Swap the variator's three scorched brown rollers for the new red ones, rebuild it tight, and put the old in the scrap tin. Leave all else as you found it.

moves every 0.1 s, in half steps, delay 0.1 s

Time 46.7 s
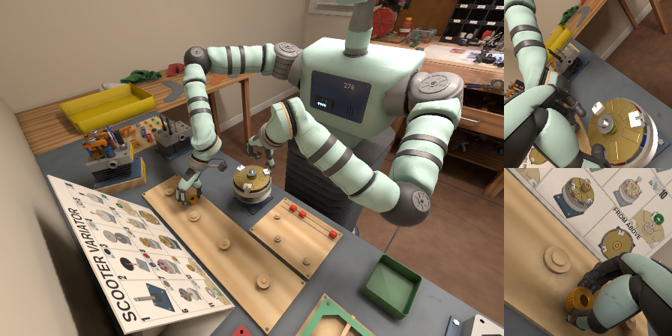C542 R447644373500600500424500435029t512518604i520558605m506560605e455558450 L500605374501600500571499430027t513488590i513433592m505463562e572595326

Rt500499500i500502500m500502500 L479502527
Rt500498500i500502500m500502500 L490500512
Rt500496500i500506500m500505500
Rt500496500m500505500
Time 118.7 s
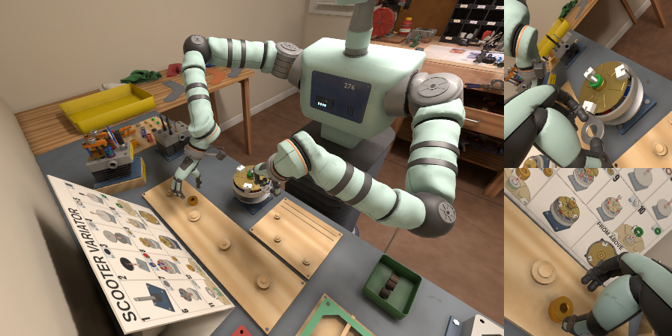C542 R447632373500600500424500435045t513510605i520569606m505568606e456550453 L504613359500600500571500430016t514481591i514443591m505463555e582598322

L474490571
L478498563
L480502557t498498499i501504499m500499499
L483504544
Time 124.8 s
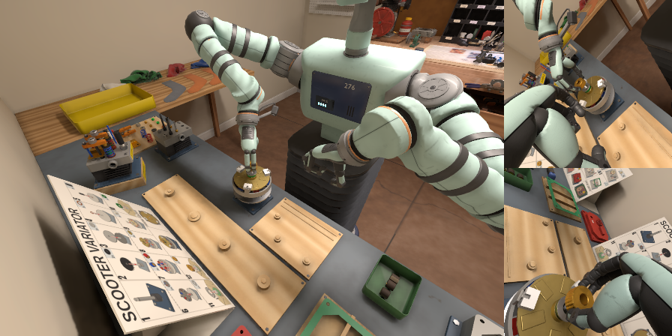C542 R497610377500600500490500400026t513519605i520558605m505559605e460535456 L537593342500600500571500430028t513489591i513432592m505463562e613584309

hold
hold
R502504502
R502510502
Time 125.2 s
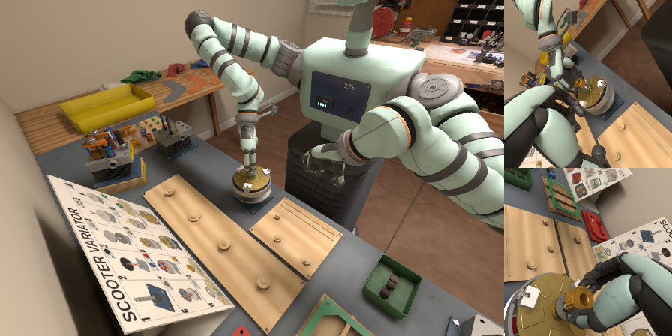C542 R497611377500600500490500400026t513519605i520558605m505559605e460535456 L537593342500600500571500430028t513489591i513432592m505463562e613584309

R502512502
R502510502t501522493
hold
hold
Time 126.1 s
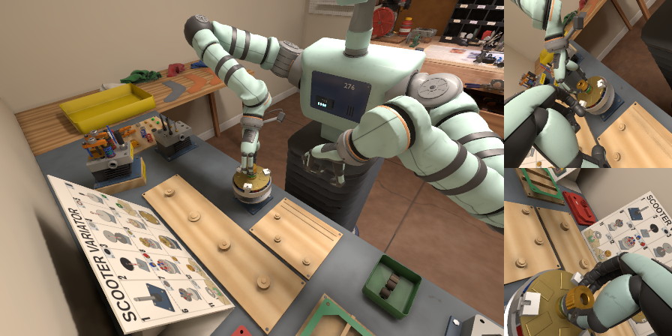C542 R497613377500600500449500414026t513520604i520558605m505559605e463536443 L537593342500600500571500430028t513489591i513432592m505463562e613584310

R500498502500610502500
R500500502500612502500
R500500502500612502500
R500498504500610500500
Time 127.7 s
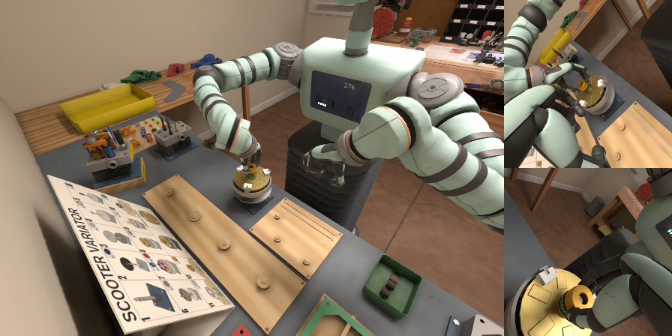C542 R497613377500600500565501576026t515520604i520559605m506558605e464574429 L537593342500600500571500430028t513489591i513432592m505463562e613584310

R504498502500610500500
R504498502498610500500e502602566
R502500502498610500500
R502500500498612500500t501518495i499494498m500492497
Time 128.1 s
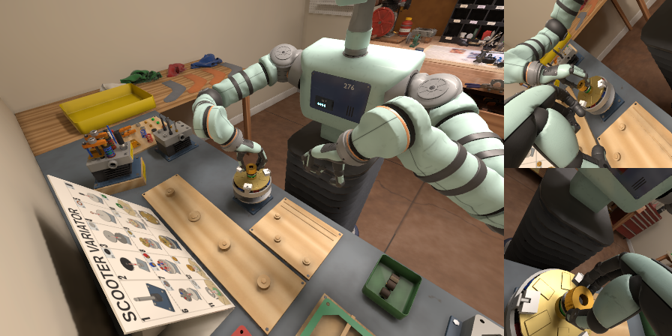C542 R497614378499600500600501503026t513519604i520557605m506558605e463595443 L537592342500600500571500430028t513489591i513432592m505463562e613584310

R502500500498610500500t501506499i500498500m500497499
R502498500498596498500t501500500i500501500m500501500e525564541
R500498500498518498500t502499500i500502500m500501500
R500500502498436500500t502499500i500502500m500502500
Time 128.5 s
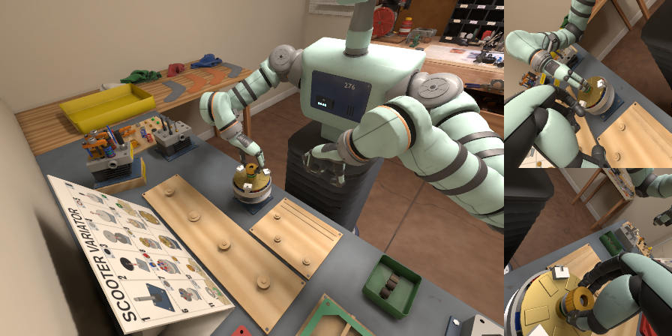C542 R497614378500600500579500439029t512517604i520558605m506559605e466606450 L537592342500600500571500430028t513489591i513432592m505463562e613584310

R500498500500398502500t501498500i500503500m500502500 L500498500
R502496500500392502500t499496500i500505500m500505500e482418438
R502496500500392500500t499497500
R502496502498390500500t499499500
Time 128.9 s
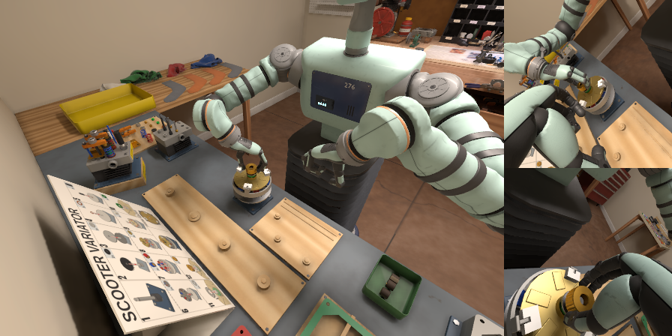C542 R497614377499600500600500508036t514514605i520563605m506563605e462589439 L536593342500600500571500430028t513489591i513432592m505463562e613584310

R500496504498390500500
R500496504500390500500
R500496502500390500500
R502496502498392500500e534412443
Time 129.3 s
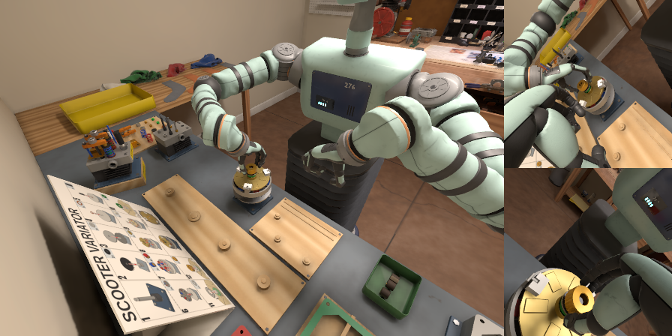C542 R497614377500600500561500579038t513513604i520564605m506565605e466566424 L537593342500600500571500430028t513489591i513432592m505463562e613584310

R500496502498392500500
R500498502500390502500
R500498504500390502500
R500496504500392500500e526448485
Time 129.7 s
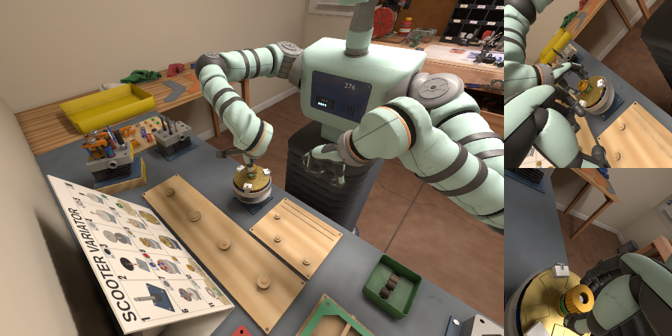C542 R497614377499600500483500599038t513513604i520564605m506565605e474549416 L537593342500600500571500430028t513489591i513432592m505463562e613584310

R500496504500392500500
R500498502500390500500
R500498502500392500500
R502498502500392500500
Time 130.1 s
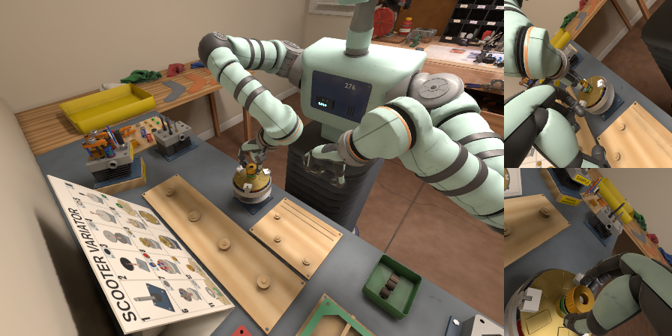C542 R497614377500600500416500554038t513513604i520564605m506565605e476539418 L537593342500600500571500430028t513489591i513432592m505463562e613584310

R500496502500392500500e477478541
R500496502500392500500
R500498504500392500500
R500496504500392500500
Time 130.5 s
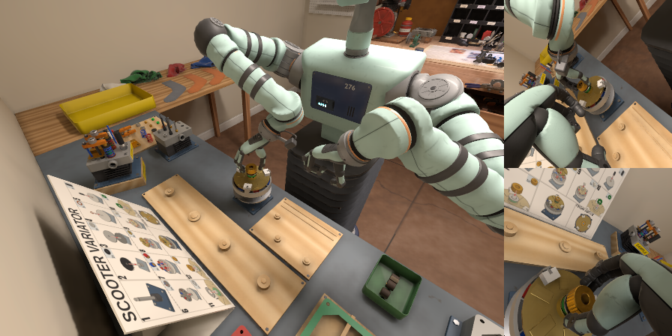C542 R497614377499600500404499474038t513513604i520564605m506565605e470534429 L537593342500600500571500430028t513489591i513432592m505463562e613584309

R500496504500392500500
R500498502500392498500t500504500i500498500m500497500
R500500502500394498500t500509500i500492500m500491500
R498498502500400498500t500504500i500497501m500496500
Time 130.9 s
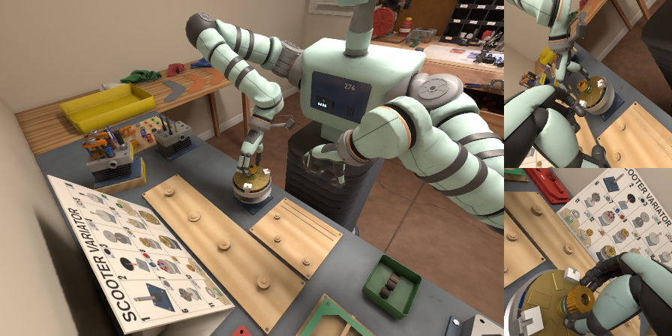C542 R497614377499600500455500411035t513516605i520563605m506563606e461536449 L537593342500600500571500430028t513489591i513432592m505463562e613584309

R498496502498438498500t500506499i500498500m500498499
R498496500498480498500t500513497i499496499m499494497
Rt500517495i499493498m499492497
Rt500513497i499495499m500494498
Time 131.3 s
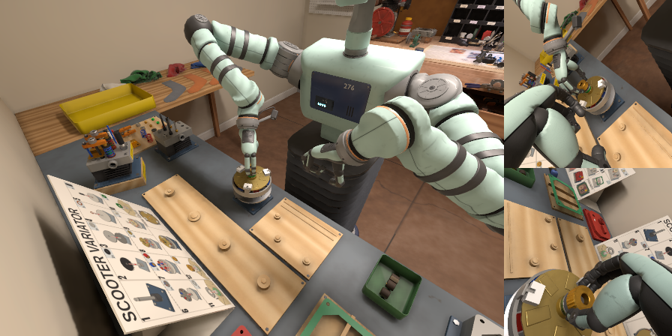C542 R497614378500600499491499400027t514520604i520559605m505560605e459537455 L537593342500600500571500430028t513489591i513432592m505463562e613584309

R500496500500510500500t500515496i499495499m500493498
R500498500500548500500t500517495i499494498m500492497
R500498500500588500500t500515496m500493498
R500496500500606500500t499513497i500496499m500494498e529486409
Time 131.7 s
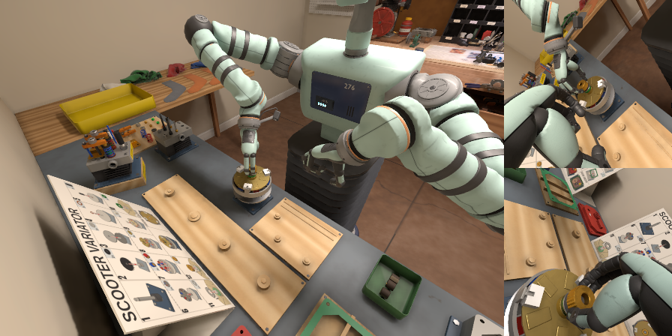C542 R497614378500600500467500405027t514520604i520559605m505560605e461537448 L537593342500600500571500430028t513489591i513432592m505463562e613584309

R500496500500610500500t500515496i500494499m500493498
R498498502500610500500t500517495m500492497
R498498502500610500500t501519494i499493498
R498496504500610502500t501521494i499491498m499489497
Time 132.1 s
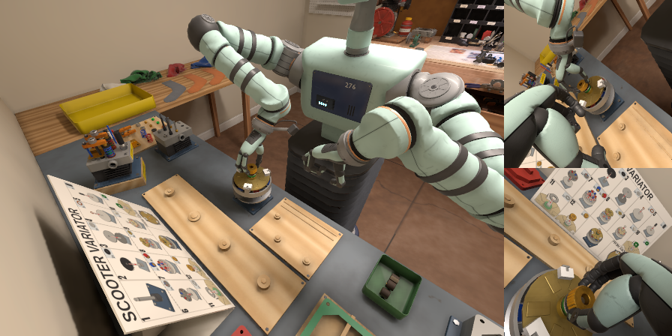C542 R497614377501600500408500460027t513520604i520559605m506560605e470535428 L537593342500600500571500430028t513489591i513432592m505463562e613584310

R500496504500610502500
R500498504500610500500
R500498506500608500500
R500498506500608500500e503544476
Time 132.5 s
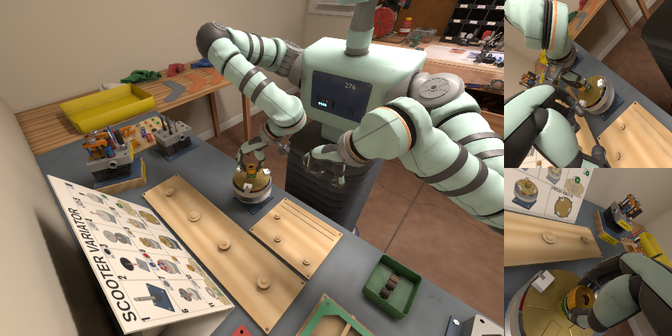C542 R497614377500600499409500541026t513521604i521559605m505560605e476540417 L537593341500600500571500430028t513489591i513432592m505463562e613584310

R502498506500608500500
R502498506500608500500
R502498506500608500500
R504498506498608500500e469568521
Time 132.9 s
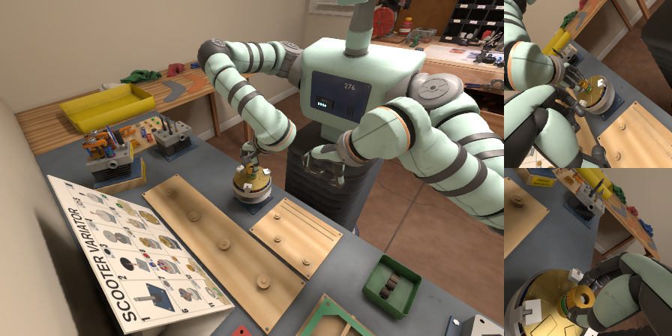C542 R496614377499600500469500595026t514521604i521559605m505560605e473550416 L536593341500600500571500430028t513489591i513432592m505463562e613584310

R504498506498608500500
R504498504498608498500
R504498504498608498500e465598551
R504498504498608500500
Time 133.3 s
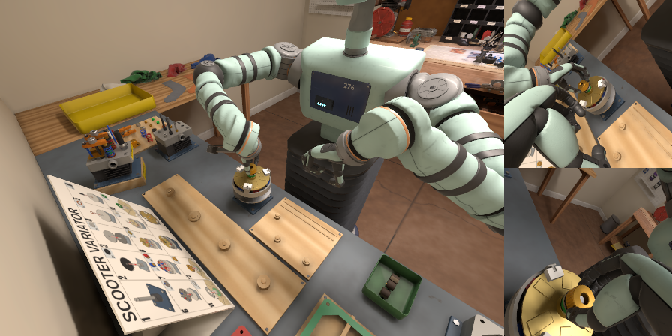C542 R496614377500600500549500587026t515520605i521559605m505559605e465569425 L536593342500600500571500430028t513489591i513432592m505463562e613584310

R504498502498608500500
R504498502498608500500
R504498502498610500500e502606564
R504498500498610500500
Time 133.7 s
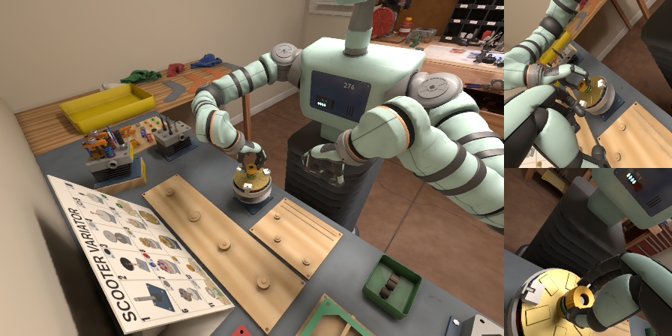C542 R497614378499600500597501524026t514519605i521557605m505559605e463591439 L536593342500600500571500430028t513489591i513432592m505463562e613584310

R504498500498610500500t499517495i499494499m500493498
R504498498498610500500t500506499i500498500m500498499e527580553
R502498498496596500500t501500500i500501500m500501500
R500498500496518502500t502499500i500502500
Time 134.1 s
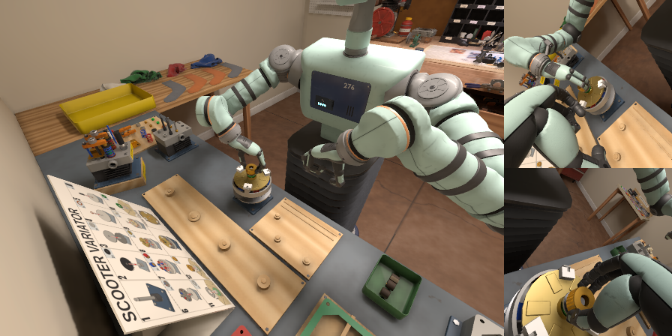C542 R497614378500600501584500445028t512518605i521557605m505559605e468608450 L537592342500600500571500430028t513489591i513432592m505463562e613584310

R500498500498436502500t502499500i500503500m500502500
R500498498500398500500t501498500i500503500m500502500e477432451
R500496498500390500500t500495500i500505500m500505500
R502496500498390500500t499496500m500503500
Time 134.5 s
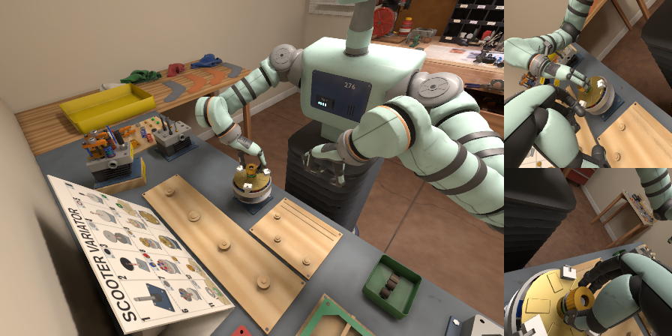C542 R497615377500600501599500488033t514516605i521561605m505562605e463595442 L536593342500600500571500430028t513489591i513432592m505463562e613584310

R502496504498392500500t499498500m500502500
R502496504498392500500t499501500
R500496502498392502500
R500496502500390502500e528404435
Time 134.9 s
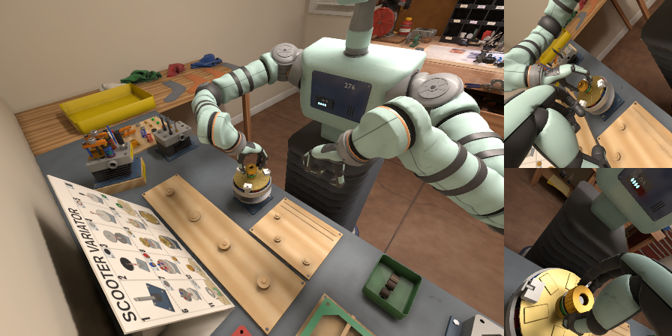C542 R497614377500600500576500565038t513513605i521564605m505564605e464572428 L537593342500600500571500430028t513489591i513432592m505463562e613584310

R500496502500390500500
R502496502500390500500
R500498504500390500500
R500498504500392500500
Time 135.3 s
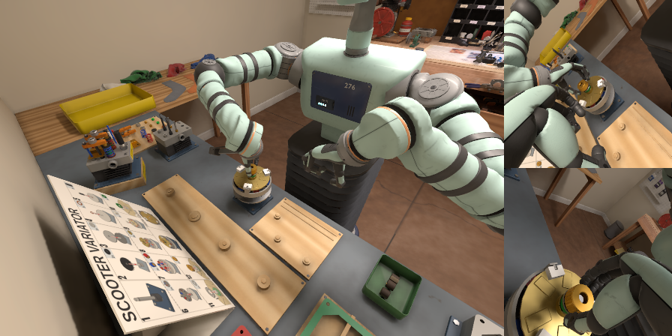C542 R497614377500600500503500600038t513514605i521564605m505564605e472553417 L537593342500600500571500430028t513489591i513432592m505463562e613584310

R500496504500392500500
R500496504500390500500e516454498
R500498502500390500500
R500498502500392500500
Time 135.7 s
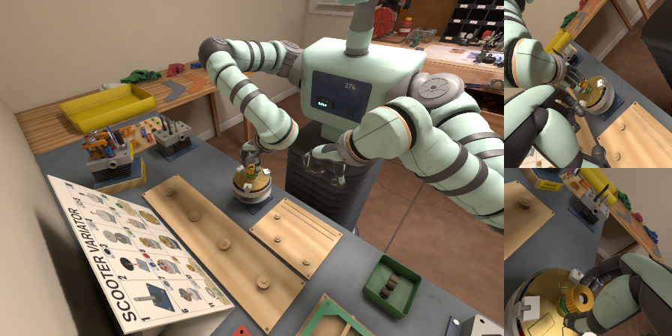C542 R497614377500600500428500570038t513514605i521564605m505564605e476542417 L537593342500600500571500430028t513489591i513432592m505463562e613584309

R500496502500392500500
R500496502500392500500
R500496504500394500500e467484553
R500498504500394500500
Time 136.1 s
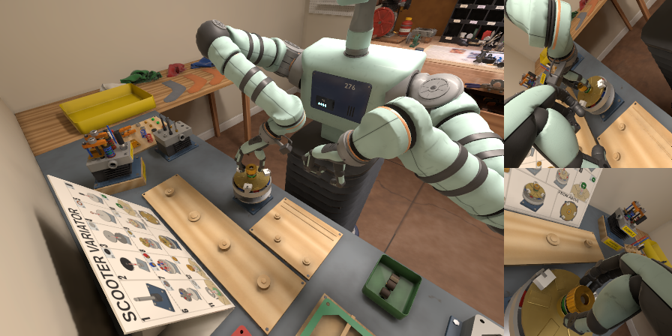C542 R497614377499600500400499494038t513514605i521564605m505564605e472535425 L537593342500600500571500430028t513489591i513432592m505463562e613584309

R500498502500392498500
R500498502500392498500
R500498504500392500500t499504500i499498500m500497500
R500496504500392500500t499509500i499492500m500491500
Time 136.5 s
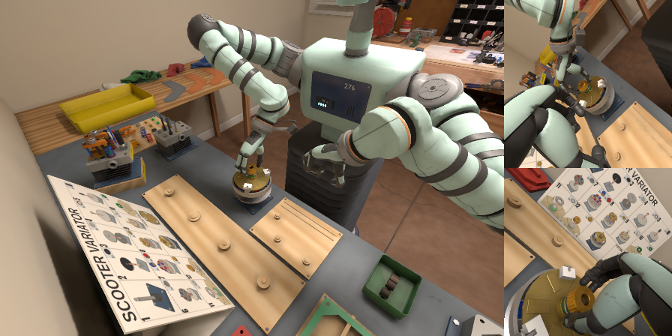C542 R497614377499600500437500422038t513514605i521564605m505564605e463536443 L537593342500600500571500430028t513489591i513432592m505463562e613584309

R498498502500400498500t500506500i500490500m500492500
R498496500498440498500t500506499i500496500m500500499
R500496500498480498500t500508498i499499499m500497498
R500498500500498498500t501516495i499496498m500493497
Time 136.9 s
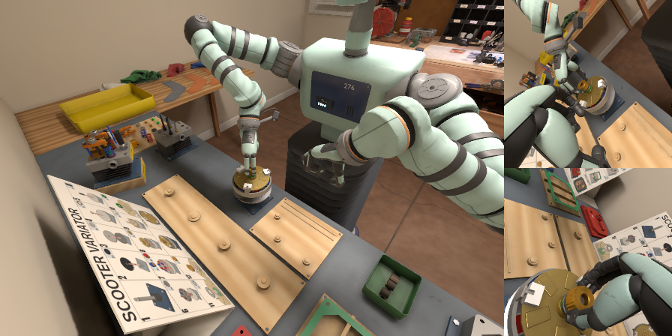C542 R497614377499600499491499400029t513519605i520559606m505561605e459537455 L536593342500600500571500430028t513489591i513432592m505463562e613584309

Rt500516496i499494499m500492498
R500496500500510500500t501518495i499493499m500492498
R500498500500548500500t501519494i499492498m500491497
R500498500500588498500t501517495i499493498m500492497
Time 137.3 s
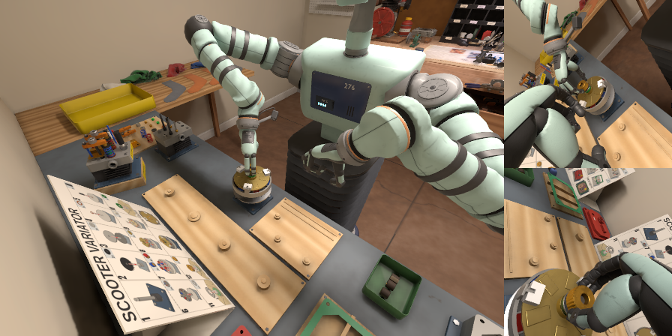C542 R497614378499600500484500401027t513520604i520559605m505560605e460538452 L537593342500600500571500430028t513489591i513432592m505463562e613584309

R500498500500606498500t500516496i499494499m500492498e531484409
R500498500500610500500t501518495i499493498
R500498502500610502500t501520494i499492498m500491497
R500498502500610502500t501522494m500490497
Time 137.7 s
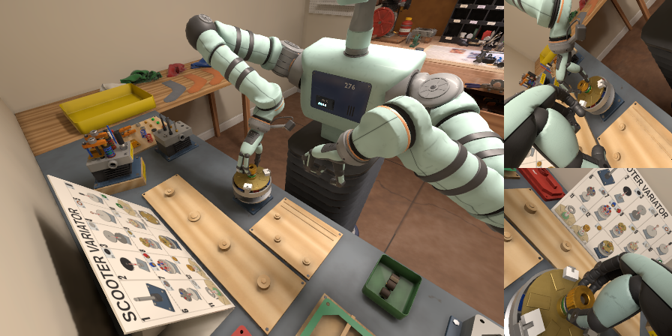C542 R497614377500600499419500442027t513520604i520559605m505559605e468535432 L537593342500600500571500430028t513489591i513432592m505463562e613584310

R500498502500610500500
R500498504500610500500i498492498
R500498504500610500500e521532455
R500498504500610500500
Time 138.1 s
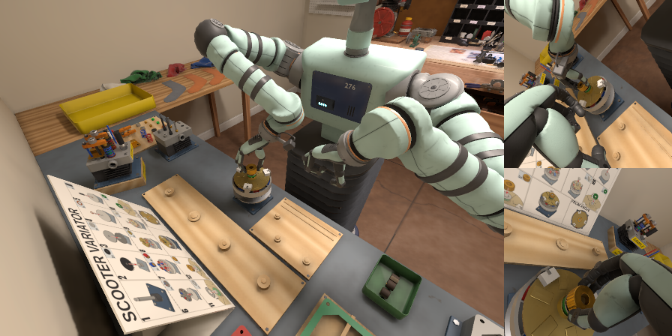C542 R497614377500600499402500521026t512520605i520559605m505560605e475539419 L537593341500600500571500430028t513489591i513432592m505463562e613584310

R500498506500608500500
R502498506500608498500
R502498506500608498500e486554496
R502498506500608500500
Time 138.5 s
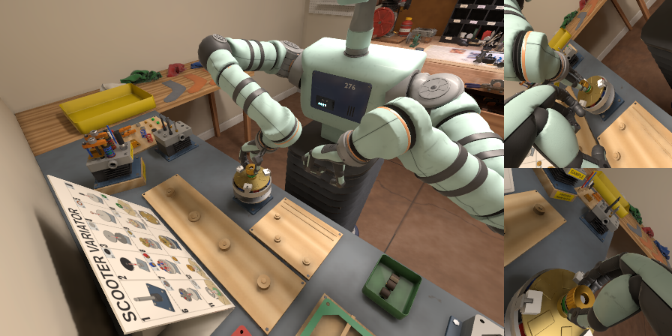C542 R497614377500600499450500587026t513521605i520560605m505560605e474548416 L537593341500600500571500430028t513489591i513432592m505463562e613584310

R502498504500608500500
R504498504498608500500
R504498506498608500500e463590541
R504498504498608498500
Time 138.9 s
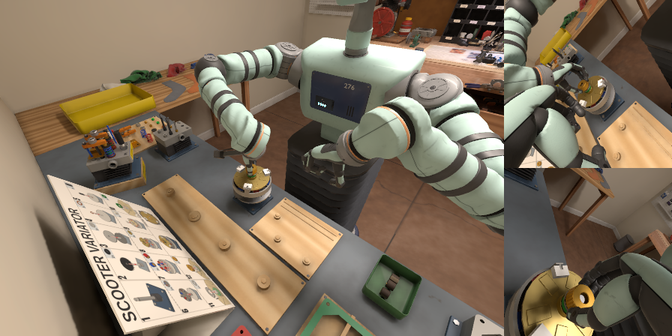C542 R496614377499600500530501595026t514520605i520559605m505559605e467564422 L536593342500600500571500430028t513489591i513432592m505463562e613584310

R504498504498608498500
R504498504498608500500e482606563
R504498502498610500500
R504498502498610500500
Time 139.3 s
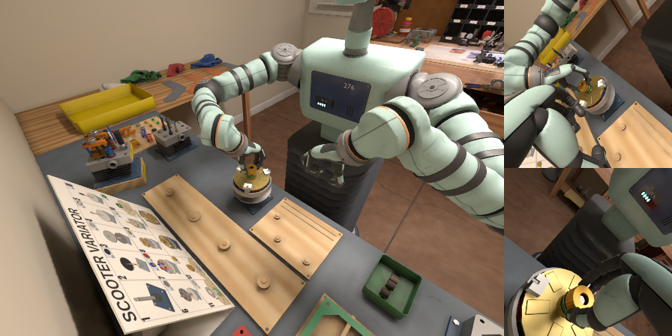C542 R496614377499600500590501543026t514520605i520559605m505559605e463586436 L536593342500600500571500430028t513489591i513432592m505463562e613584310

R504498502498610500500e514598562
R504498500498610500500t500517495i499494498m500493497
R504498500498608500500t501506499i500498500m500498499
R502498500496594500500t501500500i500501500m500501500e529564539
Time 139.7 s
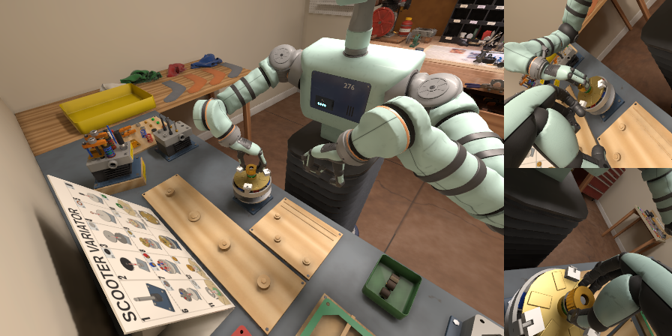C542 R497615378500600501593501462027t512519605i520558605m505559605e466605448 L536593342500600500571500430028t513489591i513432592m505463562e613584310

R502498500496518500500t502499500i500502500m500501500
R502498500498436502500t502499500i500503500m500501500
R500498498500398502500t502499500i500503500m500502500
R500496498498392500500t500495499i500505500m500505500e476416443
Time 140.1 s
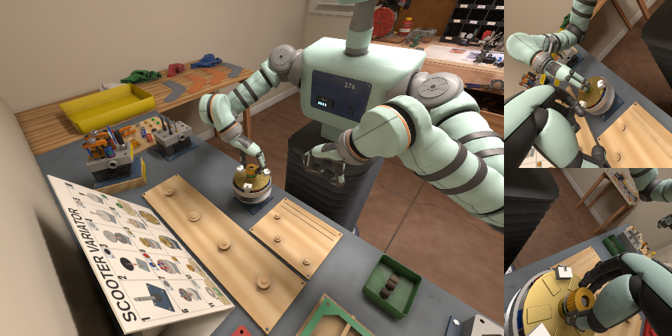C542 R497615378499600501595501468032t514516605i520561605m505561605e465600445 L537593342500600500571500430028t513489591i513432592m505463562e613584310

R502496500498392500500i500503500m500504500
R502496502498390500500t499498499
R502494504500390500500t499500500
R502494504500390500500t499501500
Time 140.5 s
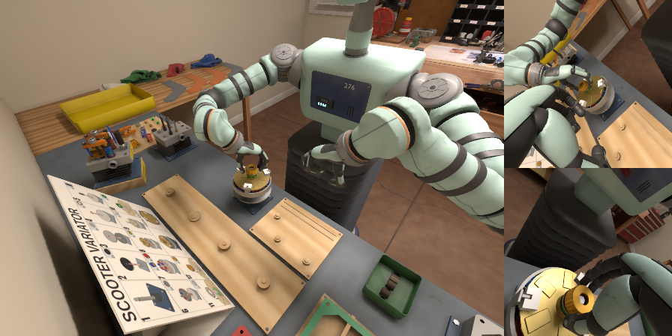C542 R497615377500600500588500548039t513513604i520564605m505565605e463579431 L537593342500600500571500430028t513489591i513432592m505463562e613584310

R500496502498392500500
R500498502498392500500e534412443
R500498502500390502500
R500498504500390502500
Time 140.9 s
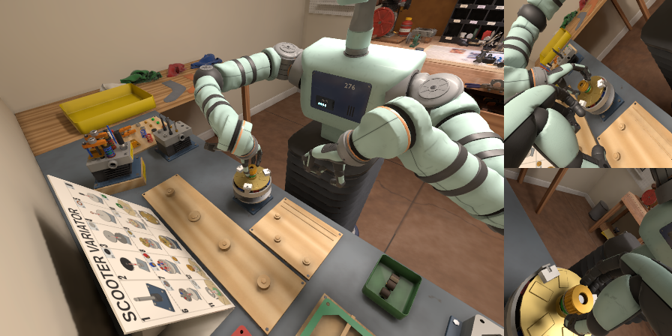C542 R497615377500600500525500597039t513513604i520564605m505565605e470558419 L537593342500600500571500430028t513489591i513432592m505463562e613584310

R500498504500390500500
R500496502500390500500t500501500e526444485
R500496502500392500500
R500498504500392500500
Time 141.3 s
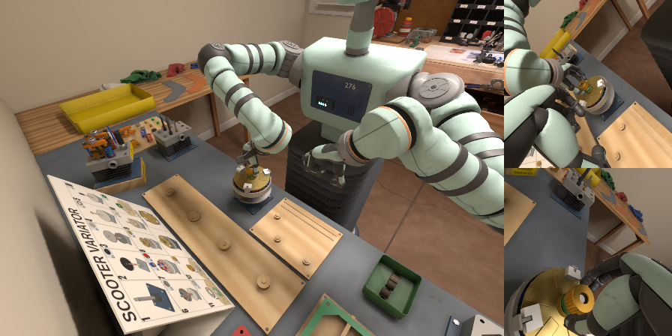C542 R497615377499600500444500583038t513514604i520564605m505565605e475545416 L537593342500600500571500430028t513489591i513432592m505463562e613584310

R500496504500392500500
R500496502500392500500e491470526
R500496502500392500500
R500498504500392500500
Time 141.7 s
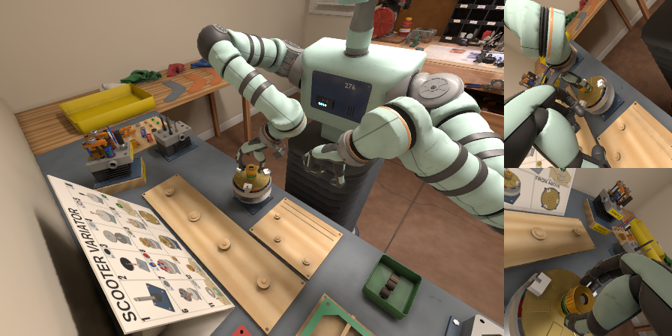C542 R497615377499600500401499515038t513514604i520564605m505565605e474537422 L537593342500600500571500430028t513489591i513432592m505463562e613584310

R500498502500394500500
R500498502500394500500e452504577
R500498502500392498500
R500496504500392498500t500502500i500498500m500497500
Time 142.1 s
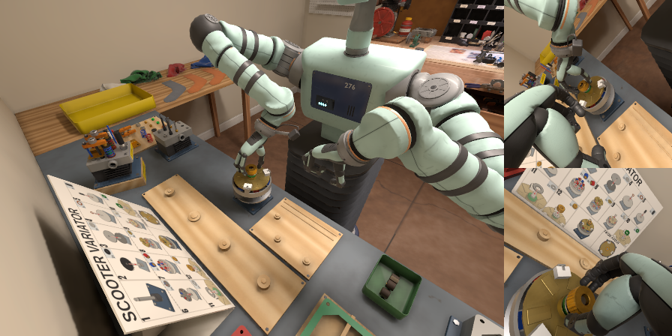C542 R497615377499600500422500437038t513514604i520564605m505565605e465536438 L537593342500600500571501430028t513489591i513432592m505463562e613584310

R500498504500392498500t500508500i500493500m500492500
R498498502500400498500t500503500i500497500m500496500
R498496500498440498500t500506499m500498499
R500496500498480498500t501512497i499496499m500496498
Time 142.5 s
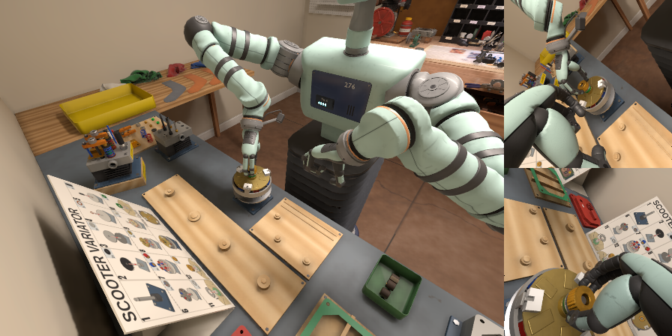C542 R497615378499600500487500401030t513518604i520561605m505561605e459538454 L536593342500600500571500430028t513489591i513432592m505463562e613584310

Rt501520495i499492498m500492497
Ri499492498
R500496500500510500500t501520494i499490498m500490497
R500498500500548500500
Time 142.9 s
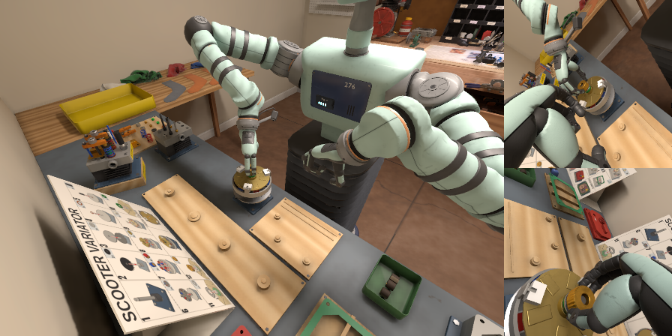C542 R497615378500600500490500400027t513520604i520559605m505560605e459538454 L537593342500600500571500430028t513489591i513432592m505463562e613584310

R500498500500588500500e516492434
R500498500500606500500t500516496i499492499m500491498
R498498500500610500500t501518495i499491498m499490497
R498498502500610500500t501520494
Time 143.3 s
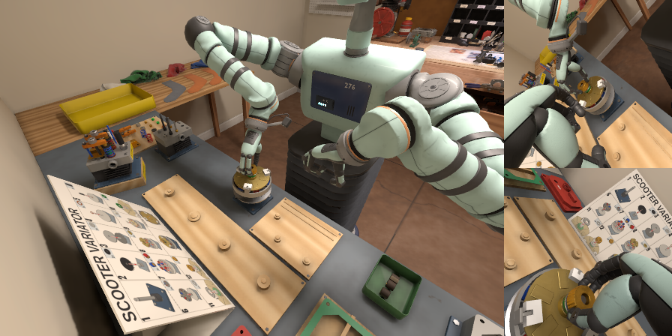C542 R497615377500600500432500426027t513520604i520559605m506560605e465536437 L537593342500600500571500430028t513489591i513432592m505463562e613584309

R498498502500610502500
R500498504500610502500i498492498m500491497
R500498506500610500500
R500498506500608500500
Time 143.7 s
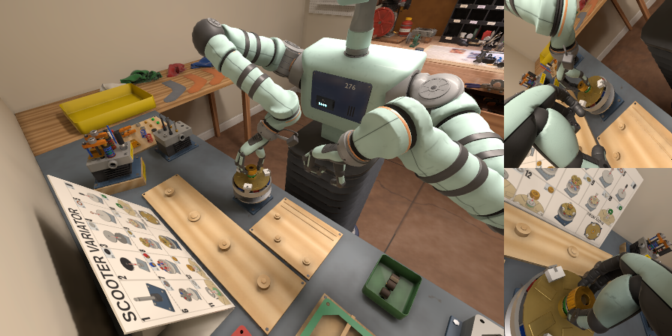C542 R497615377500600500400500501026t513520604i520559605m505560605e474538421 L537593341500600500571500430028t513489591i513432592m505463562e613584309

R500498506500608500500
R500498506500608500500e503546476
R502498506500608500500
R502498506500608500500
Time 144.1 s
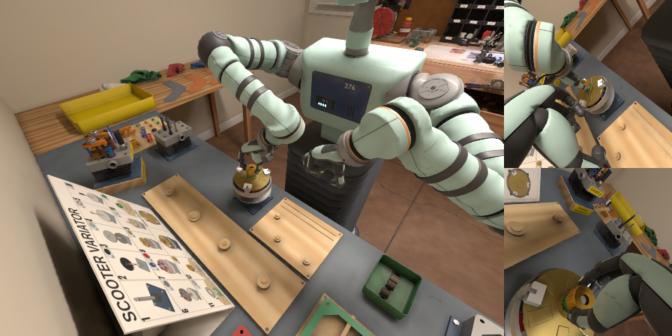C542 R496615377500600500433500575027t513520604i520559605m505560605e475546416 L537593341500600500571500430028t513489591i513432592m505463562e613584310

R502498506498608500500
R504498506498608500500
R504498504498608498500e465580531
R502498504498608498500
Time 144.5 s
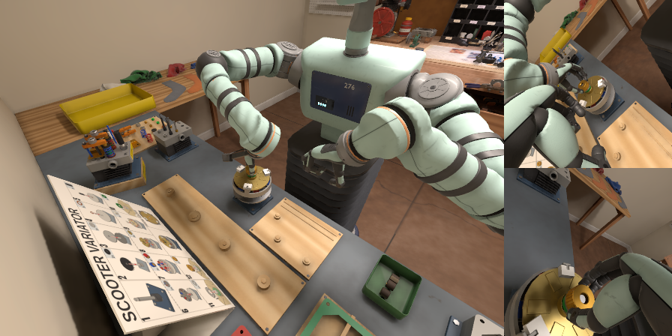C542 R497615377499600500510500600027t514520604i520560605m505559605e469560420 L536593342500600500571500430028t513489591i513432592m505463562e613584310

R502498504498608500500
R504498504500608500500e474604559
R504498504498610498500
R502498504498610500500
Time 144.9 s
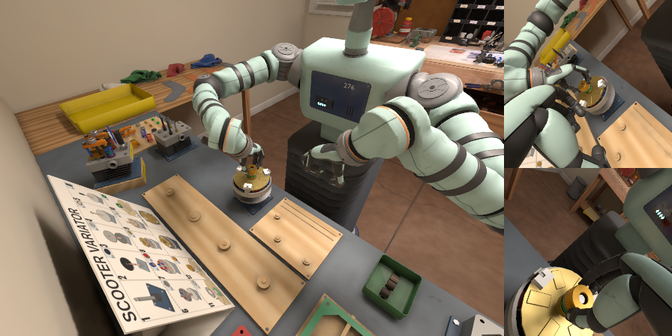C542 R497615377499600500579500561027t514519604i520559605m505558605e463581432 L536593342500600500571500430028t513489591i513432592m505463562e613584310

R504498502498610500500
R504498502498610500500e516602562
R502498500498610500500t500517496i499494499m500495499
R502498498498610502500t500506499i500499500m500498500
